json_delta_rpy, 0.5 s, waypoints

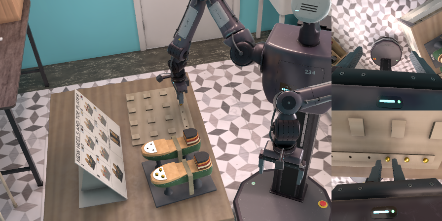R 43 -538 875, 0 1 -100, -75 -66 0, 24. L 510 34 1109, 0 0 -100, 0 -100 0, 110. Base. Camera 1447 171 2241, -64 -36 -67, -43 90 -8

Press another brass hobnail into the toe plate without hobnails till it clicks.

{"right": {"position": {"x": -1.6, "y": -0.3, "z": -1.4}, "rotation": {"roll": -0.1, "pitch": 0.2, "yaw": -0.1}}, "left": {"position": {"x": 0.5, "y": 0.2, "z": -0.3}}}
